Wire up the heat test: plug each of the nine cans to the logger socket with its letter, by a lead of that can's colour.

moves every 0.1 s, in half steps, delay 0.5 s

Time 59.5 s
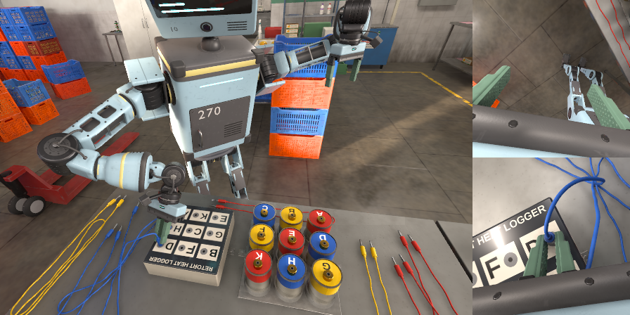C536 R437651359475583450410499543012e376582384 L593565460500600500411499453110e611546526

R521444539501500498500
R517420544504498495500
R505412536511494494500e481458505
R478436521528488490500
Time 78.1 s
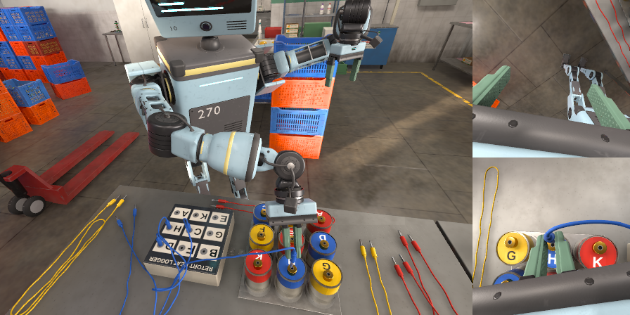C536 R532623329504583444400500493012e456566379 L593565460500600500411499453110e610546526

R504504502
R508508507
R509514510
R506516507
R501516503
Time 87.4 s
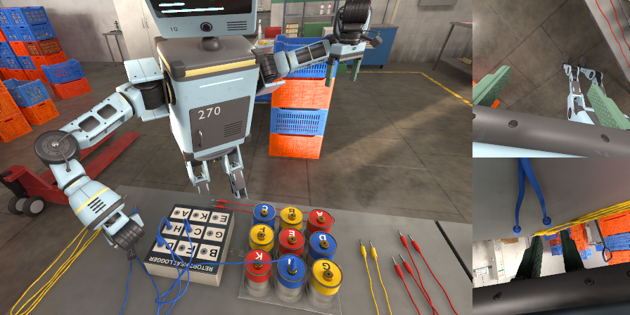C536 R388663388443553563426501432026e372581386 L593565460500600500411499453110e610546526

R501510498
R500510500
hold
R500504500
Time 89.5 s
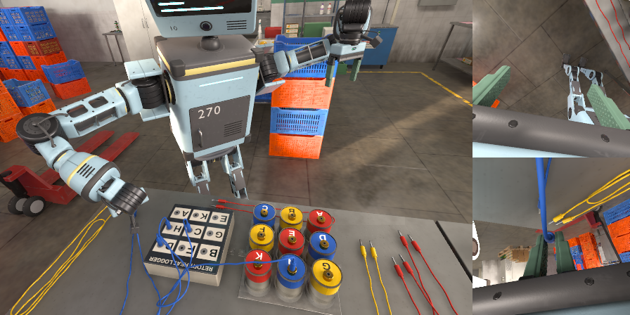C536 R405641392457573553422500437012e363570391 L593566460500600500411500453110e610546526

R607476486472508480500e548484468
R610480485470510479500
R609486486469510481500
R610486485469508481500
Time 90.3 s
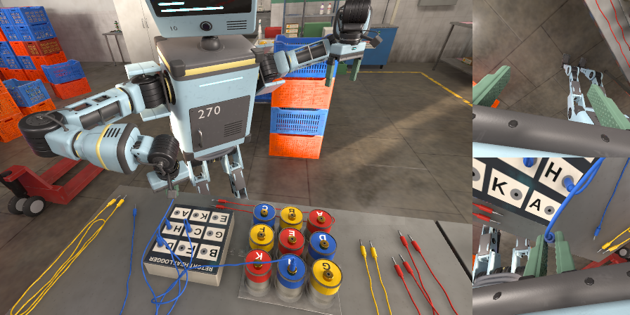C536 R450628387488597520414500448012e381564379 L593565460500600500411500453110e610546526

R610488485466508484500
R608492484466510484500
R608494484466510484500e605496498
R606498485467508486500e606496505
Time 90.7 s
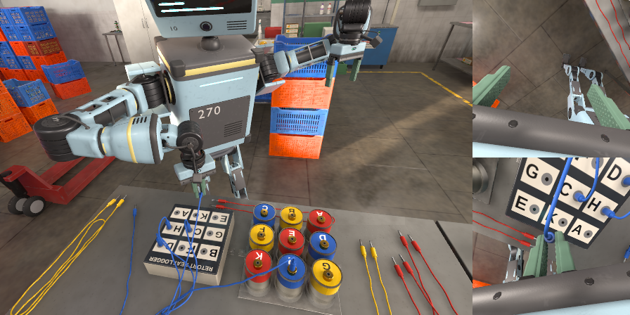C536 R474626384502600496411500454012e399562372 L593565460500600500411500453110e611546525

R601500485467508486500e603502512
R583502488472506489500
R558502491479504494500
R529502492
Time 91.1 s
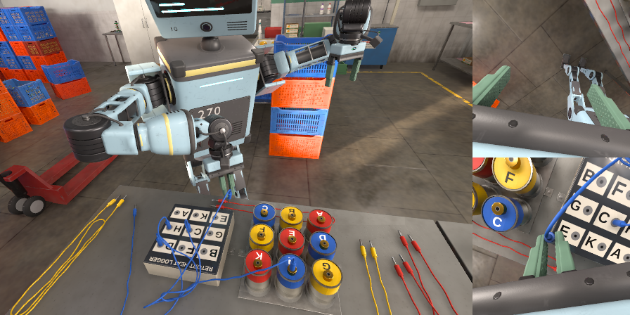C536 R497624381512595471408500461012e421561370 L593565460500600500411500453110e611546526

R508500497496502498500
hold
hold
hold
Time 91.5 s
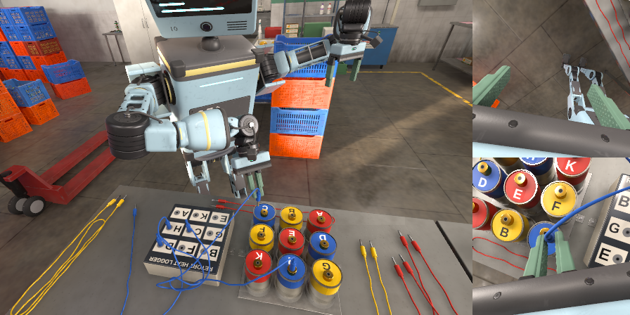C536 R517623379519585451406501466012e439562373 L593565460500600500411499453110e610546526

hold
R500508500
R497518497
R497522497499500502500
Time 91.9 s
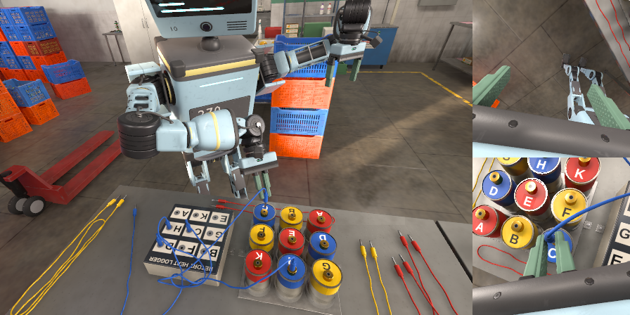C536 R519623378519583448406501467012e441562373 L593565460500600500411499454110e610546526

R498518499
R500512500
R500510500
R500508500
hold
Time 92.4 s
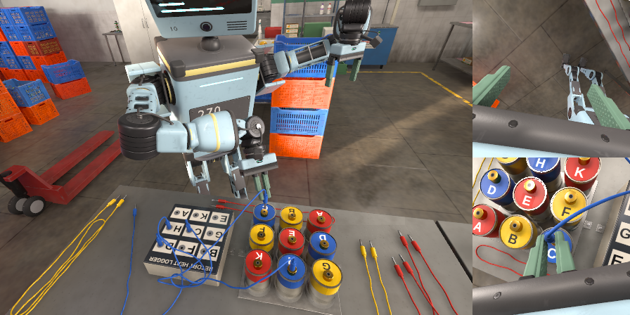C536 R519626378519583448406500467012e441564373 L593565460500600500411499453110e610546526

R500502500
hold
hold
R500502500
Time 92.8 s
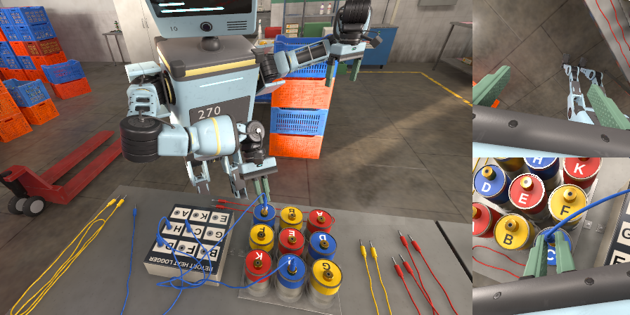C536 R519629378518583448406500467012e441566373 L593565460500600500411499453110e610546526

R500506500
R500510500
R500510500
R500510500
R500512500
R500514500
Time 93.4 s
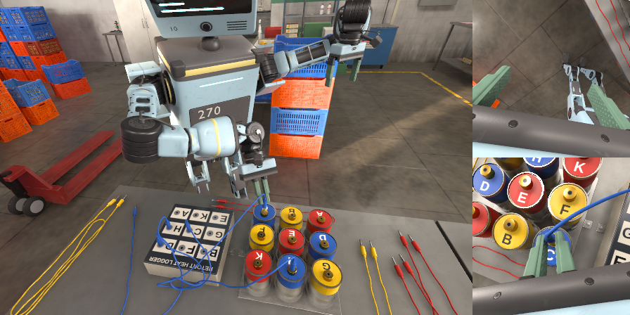C536 R519629378518583448406500467012e441566373 L593565460500600500411499453110e610546526

R500514500
R500514500
R500516500
R500518500
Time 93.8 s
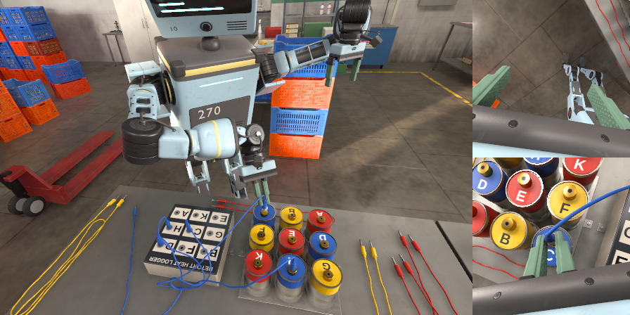C536 R519631378518583447406500467012e441568373 L593565460500600500411499453110e610546526

R500522500
R500522500
R500520500
R500520500
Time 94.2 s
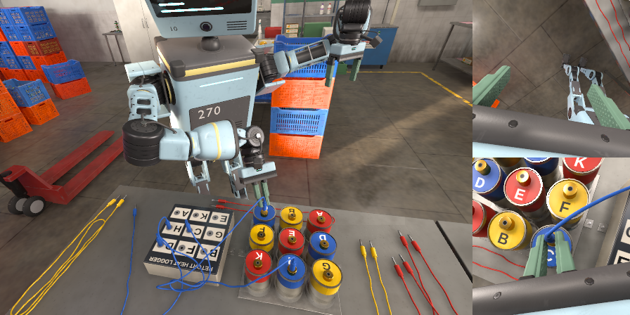C536 R519633378518583447406500467012e441569373 L593565460500600500411499453110e610546526

R500522500
R500522500
R500526500
R500528500
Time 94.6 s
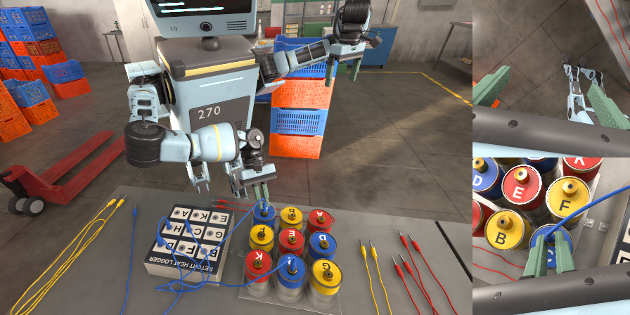C536 R519635378518583447406500467012e442570373 L593565460500600500411499453110e610546526

hold
hold
R500520500
R500512500
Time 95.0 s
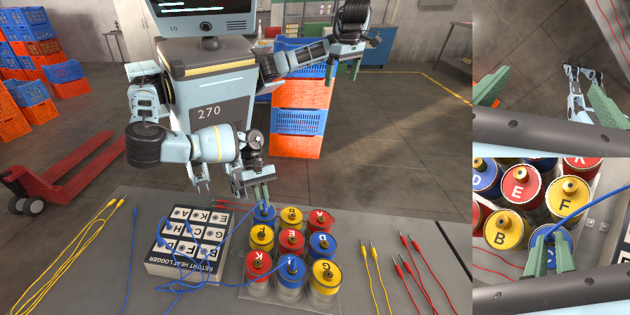C536 R519635378519582446406500467012e442570373 L593565460500600500411499453110e610546526

R500510500
R500508500504498502514
hold
R500506500502500501500
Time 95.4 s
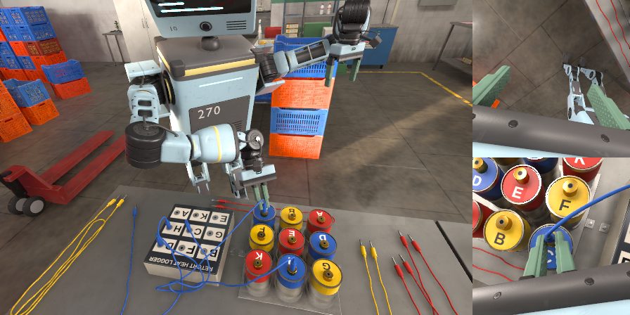C536 R519635378519582446406500467012e442571373 L593566460500600500411499453110e611546526

hold
R498496504
R494472521
R486444540e498468499
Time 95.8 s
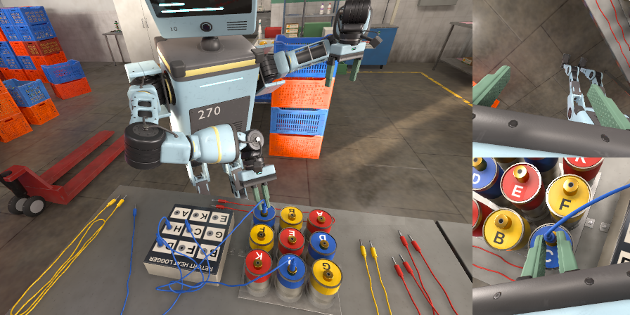C536 R519636378518583447406499466026e441571373 L593565460500600500411499453110e611546526

R475424546504500502500e491454496
R462420541510500502500e476452495
R433452527523500507500
R405484515536500513500
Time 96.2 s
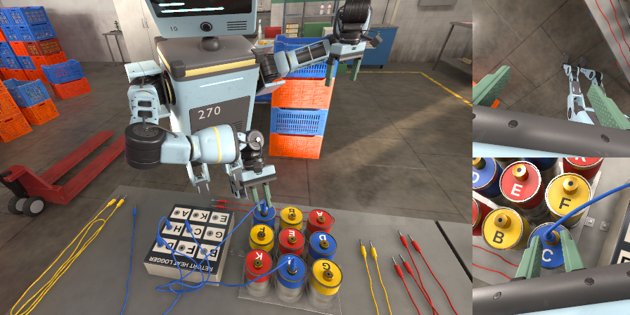C536 R518634380518583448406500467026e441570373 L593565460500600500411499453110e610546526

R390514511543500516500
R387524512543500516500
R389530513543500516500
R389528513543500516500e389514513
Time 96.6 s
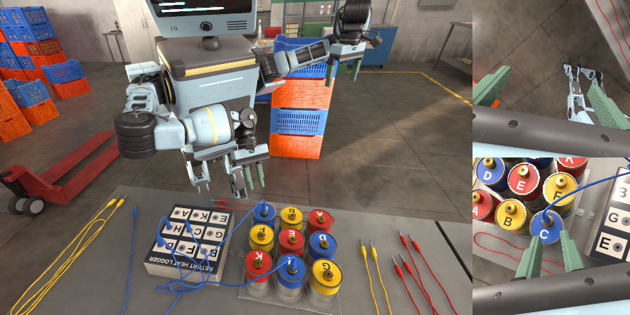C536 R510619388516587454406500466026e435561372 L593565460500600499411499453110e610546526

R389528513543500516500
R389526513541500515500
R389526513541500517500
R389524513541500517500
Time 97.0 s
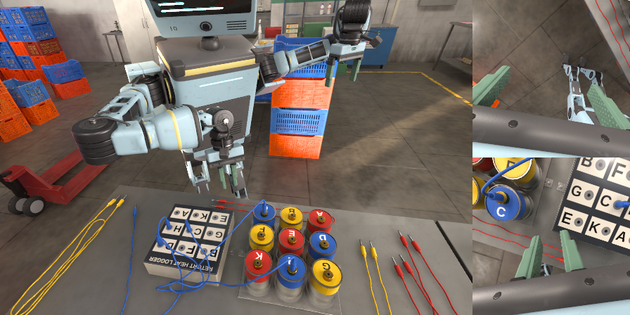C536 R486623390506598484406500466026e410565370 L593565460500600500411499453110e610546526

R391522514543500516500
R389522513543500516500
R390522511541500517500
R390520511541500517500
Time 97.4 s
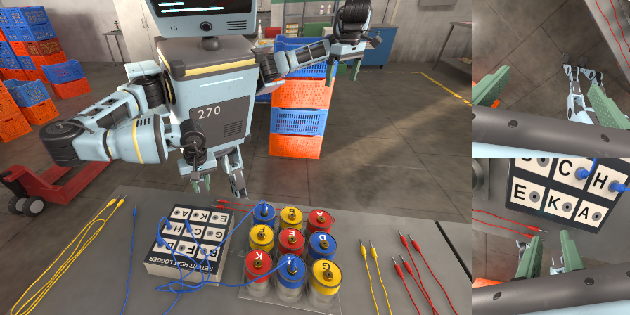C536 R462628393495599515406500466026e388568376 L593565460500600499411499453110e610546526

R391518512541500517500
R391520512541500515500e464502529
R392522510540500514500
R395526509537500515500
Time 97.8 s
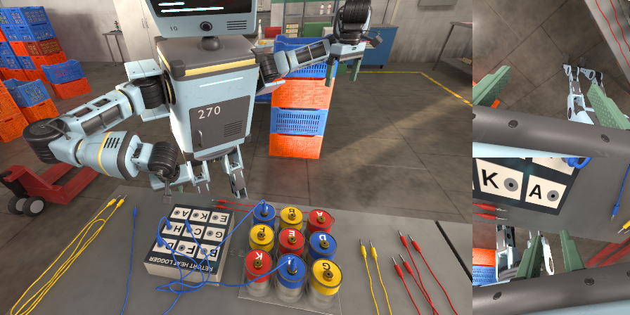C536 R438633395484588544406500466026e371571385 L593565460500600499411499453110e610546526

R402540507531498513500
R413558506522498509500
R440578504513498505500
R466592503
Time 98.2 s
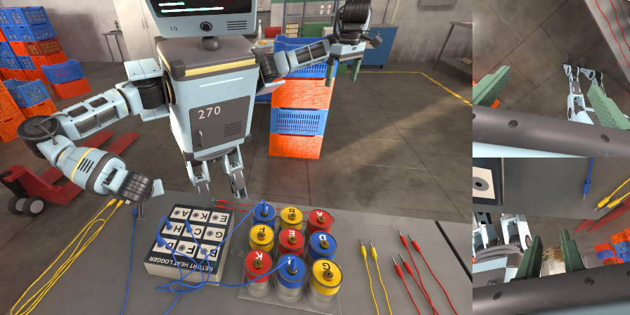C536 R415637397476568569406501466026e363572392 L593565460500600500411499453110e610546526

R487582501
R496560500
R500532500
R500512500
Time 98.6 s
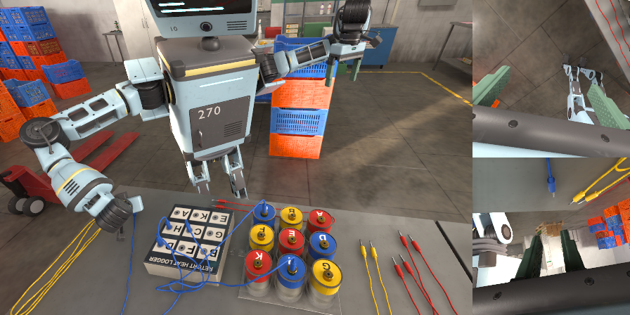C536 R397649399472553580406500466026e361576394 L593565460500600499411499453110e610546526

hold
hold
R494512519497506501496
R491522537496510500500
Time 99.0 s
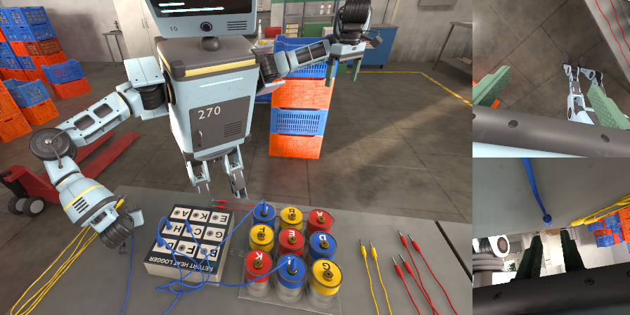C536 R395663399471552580406500466026e365582391 L593565460500600500411499453110e610546526

R490522541
R490518529498502499500e493496506
R496514516
R498512504
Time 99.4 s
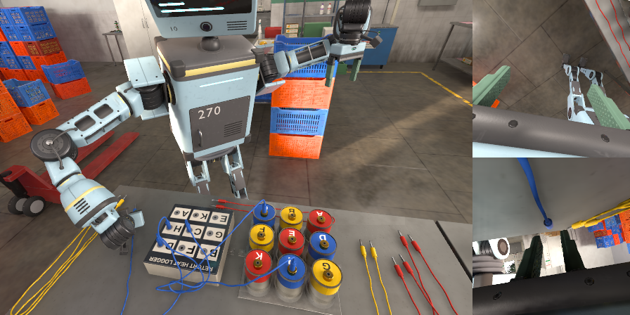C536 R395664400472553580406500467022e365582392 L593565460500600500411499453110e610546526

R500512500
R500510500
hold
hold
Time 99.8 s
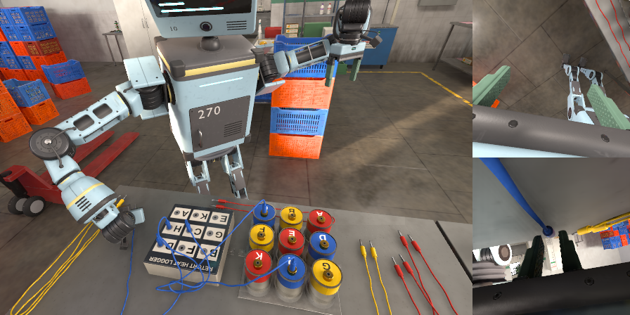C536 R393668407475555580405500470022e363582394 L593565460500600499411499453110e610546526

hold
R500502500498500499478
R500496500
R507468499
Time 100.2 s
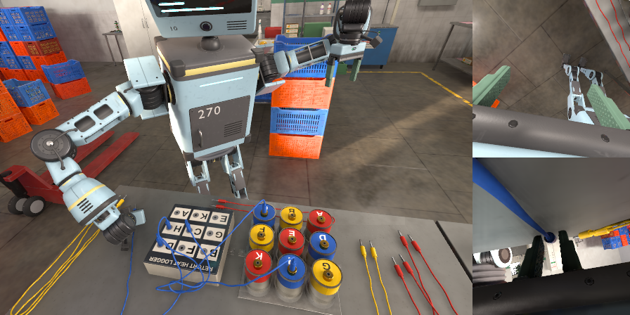C536 R393670407475554580405500470022e364583393 L593565460500600500411499453110e610546526

R518436494496498498500
R528416490493498497500
R538408487491498496500
R553414483486498497500
R567424478483498495500
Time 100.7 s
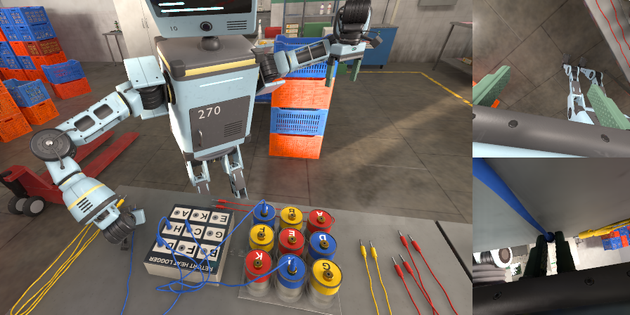C536 R394667407475555580405500470012e362581394 L593565460500600500411499453110e610546526

R580438472481496492500
R589450467480496492500
R594460465476496490500e543488459
R596464466476496490500
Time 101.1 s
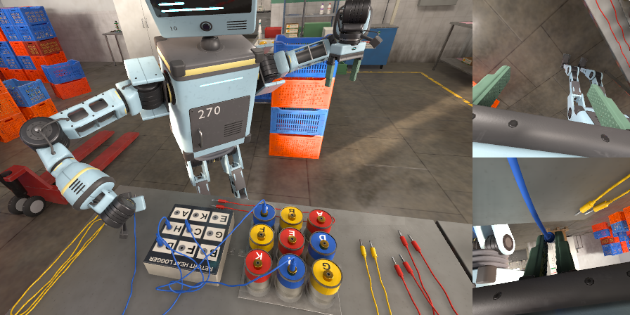C536 R402648404475562574405500468012e358574397 L593565460500600500411499453110e610546526

R597466464476494490500
R599468465474494489500
R599468463474496489500
R599468463474496489500
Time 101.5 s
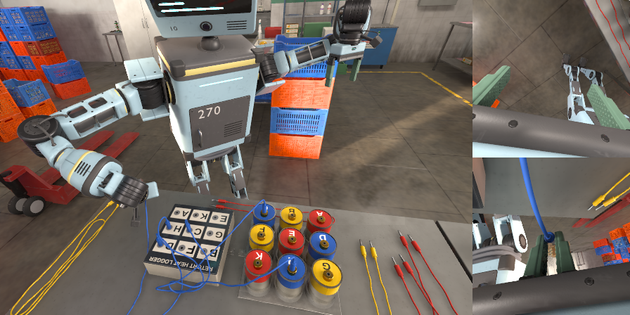C536 R420637397477575563406500465012e364572391 L593565460500600500411500453110e610546526

R599470463474494489500
R599470463475494488500e572480467
R599470463475496488500e572476471
R599468463475496488500
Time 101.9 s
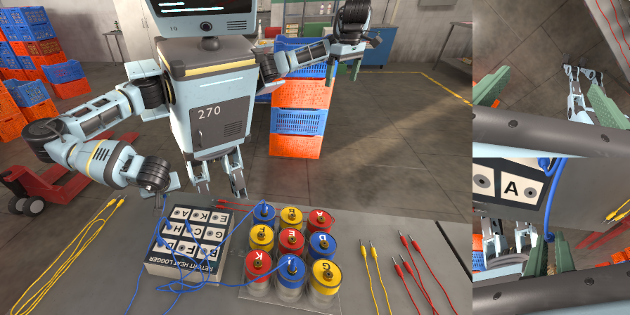C536 R441629390480586546408500462012e377570381 L593565460500600500411500453110e610546526

R599468463475494488500
R599468463475494488500
R599468463475496488500
R599468463475496488500
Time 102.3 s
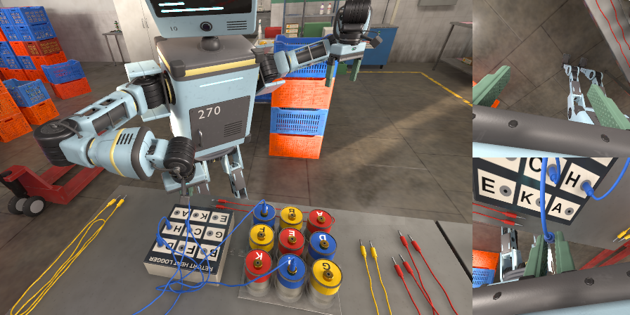C536 R463623382486595529409500458012e392566374 L593565460500600500411500453110e610546526

R599468463475494488500e575474496
R601466464476494486500e575472501
R601468464476494486500
R602474462474494485500
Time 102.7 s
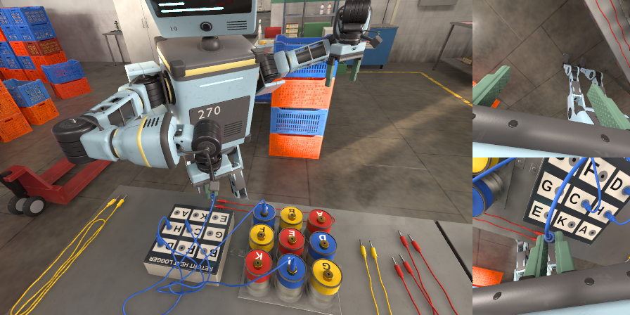C536 R484616375494599510411500455012e409562370 L593565460500600500411500453110e610546526

R602488462474494485500
R605502461474494485500
R603514460474494485500
R602522462474494485500e573510521
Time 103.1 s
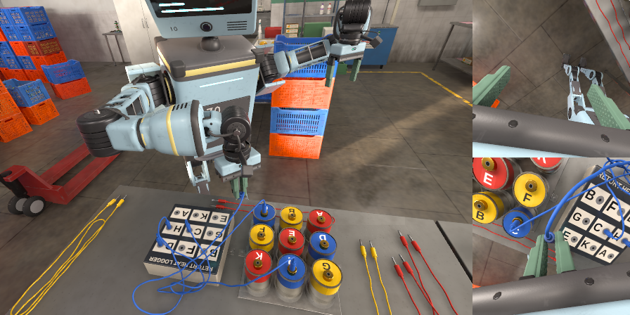C536 R506609367504600492413500451012e426557370 L593565460500600500411500453110e610546526

R601526464476494486500e572514525
R599528463476496484500e572522530
R594542465478496485500e567532532
R582548469479494487500
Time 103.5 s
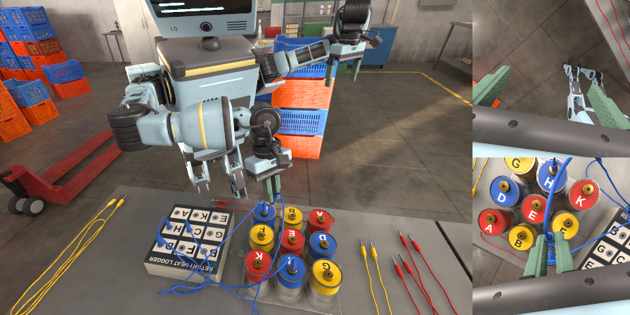C536 R529608359515595474415500448012e442558373 L593565460500600500411500453110e610546526

R553556481486496492500
R526550489492498494500
R509532495
hold
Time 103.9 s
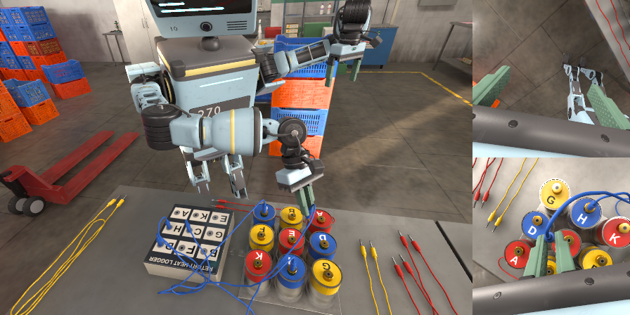C536 R550614351527587460417500445012e458562380 L593565460500600500411500453110e610546526

R498502499
hold
hold
hold
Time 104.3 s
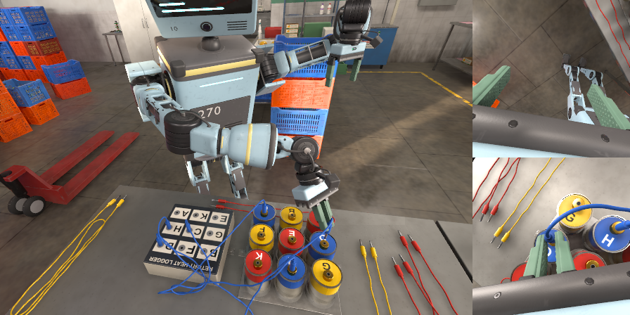C536 R558624349531583454418499443012e465569384 L593565460500600500411499453110e610546526

hold
R500506500
R503516499
R504520500501500498500
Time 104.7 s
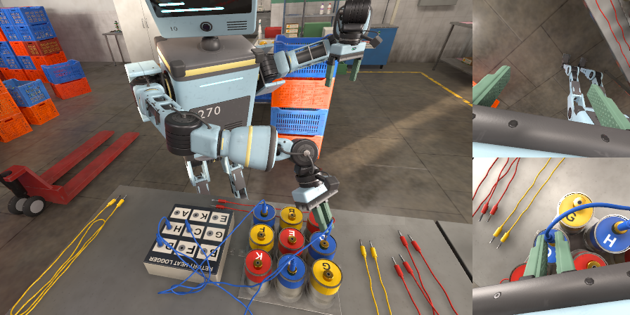C536 R558624349531583454418499443012e464569384 L593565460500600500411499453110e610546526

R502516501
R499510502
R499510502
hold
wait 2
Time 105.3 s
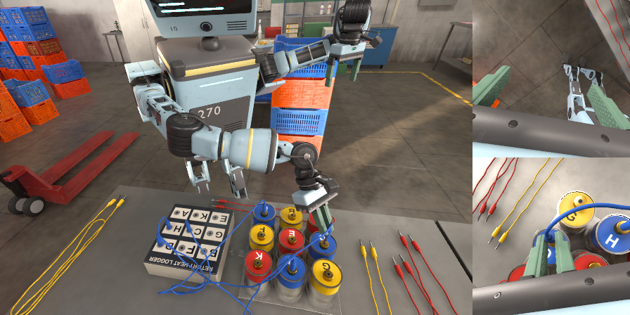C536 R559627349532583454418500443012e465571384 L593565460500600500411499453110e610546526

R500502500
R500506500
R500510500
R501512498
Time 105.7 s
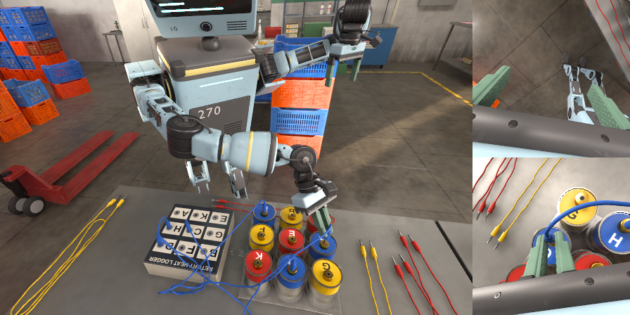C536 R559629349532583455418500443012e465572384 L593565460500600500411499453110e610546526

R501512498
R499512497
R499516497
R501520498
R501518498
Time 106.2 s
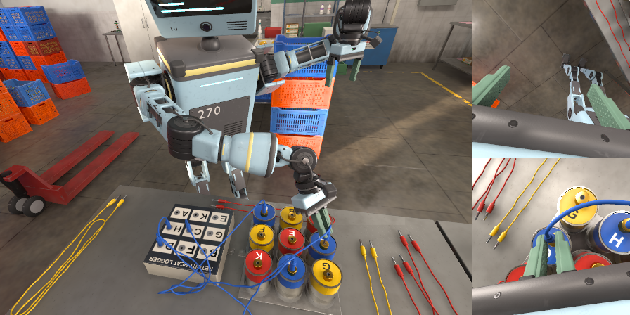C536 R559630349532583455418500443012e465573385 L593565460500600500411499453110e610546526

R501516498
R499522497
R501524498
R501528498
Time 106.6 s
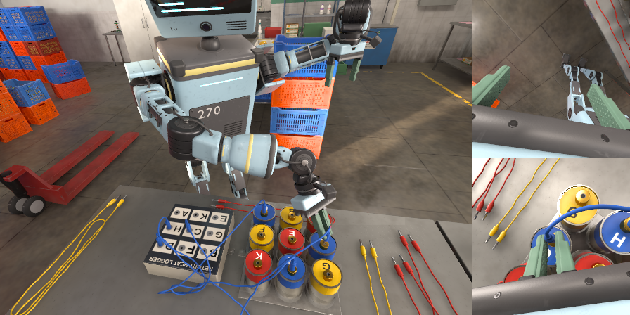C536 R559632349532583455418501443012e465574385 L593565460500600500411499453110e610546526

R501530498501500503500
R500528500
R498522499
R499524497
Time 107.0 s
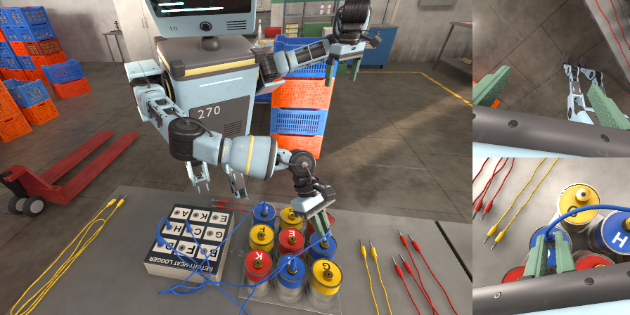C536 R559632349533582454418501443012e465574385 L593565460500600500411499453110e610546526

R499526497
R501528498
hold
hold
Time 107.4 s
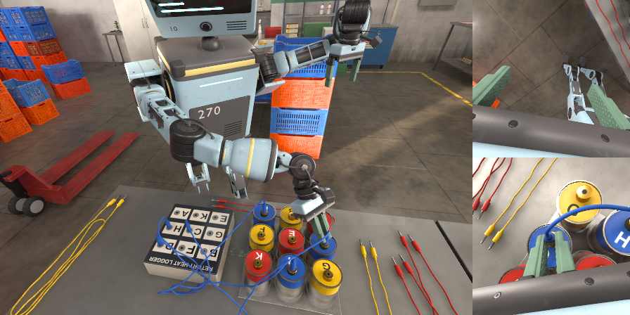C536 R559635349532582453418500443012e466576385 L593565460500600500411499453110e610546526

R499520497
R499514497
R501512498
R501510498504500502514
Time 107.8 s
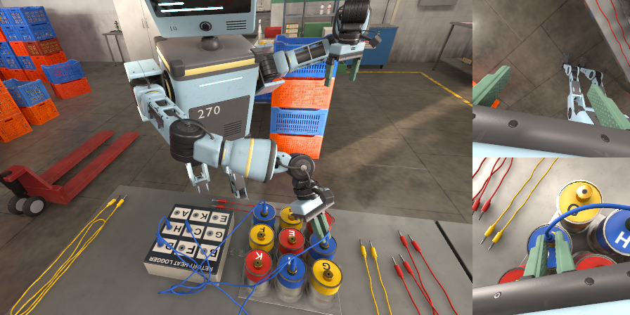C536 R559635349533582453418500443012e466576386 L593565460500600500411500453110e610546526

hold
hold
hold
R496494505
R485472520
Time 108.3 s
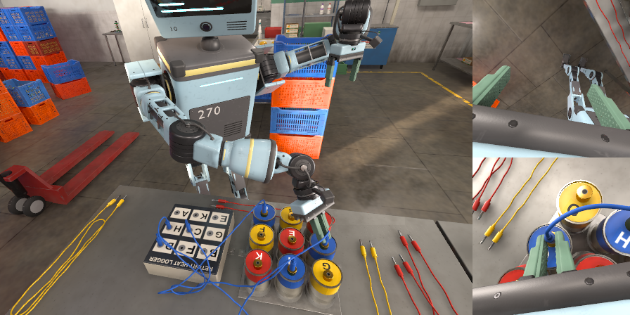C536 R559635349532582453418500443012e465576385 L593565460500600500411499453110e611546526

R475446535
R466424540e458448470
R456418538
R434434534
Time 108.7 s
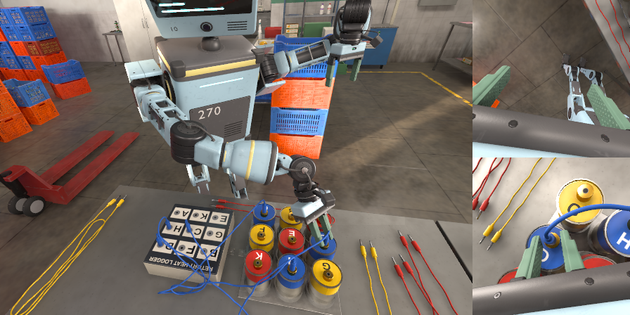C536 R559636348532583454418500443026e465576385 L593565460500600499411499453110e610546526

R412460531
R398480527
R394492528e406484472
R393498530e407486479
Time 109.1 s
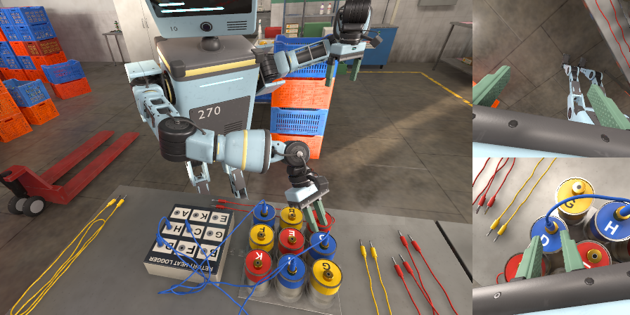C536 R553623355532583454418500443026e456566379 L593565460500600499411499453110e610546526

R393500530e407492486
R394502528e406496492
R391506529503502503500e406498498
R390514531508506506500e410500502
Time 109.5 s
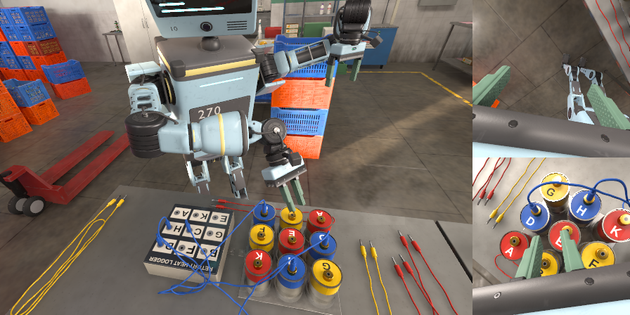C536 R534615362532583454418500443026e437562372 L593565460500600500411499453110e610546526

R390520531513508510500
R389528533521512513500
R391528535528516516500
R388530536533520520500
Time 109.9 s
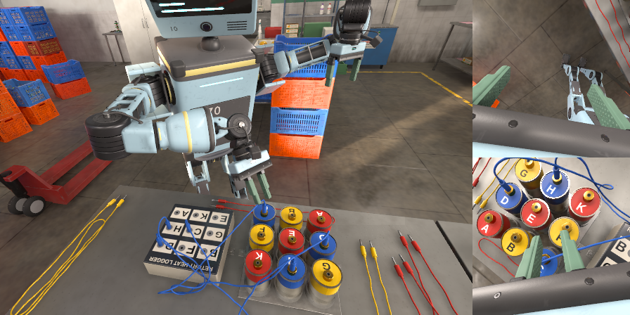C536 R511615368532583454418500443026e417561370 L593565460500600499411499453110e610546526

R391528535536520519500e424500523
R390528537536520517500
R390528537536520517500
R389528539537520515500
